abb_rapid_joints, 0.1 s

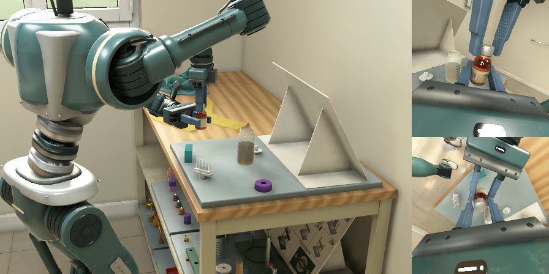R joints 113 21 -117 103 -71 70 131, 424 -62 200, -1 -1 -100, 85 53 -1, 34. L joints 59 33 -94 91 7 32 -128, 424 -67 152, 1 -100 0, -100 -1 2, 35. Torso joints 426. Base. Camera -643 -1168 692, 65 67 -36, 72 -70 1
T_ROB_R: MoveAbsJ [113.2,21.3,-116.5,102.9,-71.3,69.6,130.8], vmax, fine, tool0;
T_ROB_R: g_MoveTo 34.4;
T_ROB_L: MoveAbsJ [59.2,33.3,-94.1,90.9,6.9,32.5,-127.8], vmax, fine, tool0;
T_ROB_L: g_MoveTo 34.7;
Set_torso [425.7];
Set_base [0.0,0.0,0.0];

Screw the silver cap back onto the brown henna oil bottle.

T_ROB_R: MoveAbsJ [111.0,22.0,-113.8,102.7,-73.4,72.1,106.1], vmax, fine, tool0;
T_ROB_L: g_MoveTo 28.2;
Set_base [0.0,-0.1,0.0];
